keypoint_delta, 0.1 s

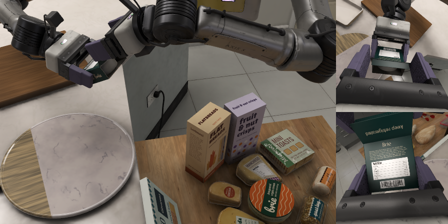R -159 463 643, 89 24 -38, -41 6 -91, 76. L -127 381 623, -79 48 38, 41 -5 91, 77. Base. Camera 761, -1 68 73, 100 1 0

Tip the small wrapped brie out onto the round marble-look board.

R501500500497502496500501505 L501500500502498509494498491 B500500500
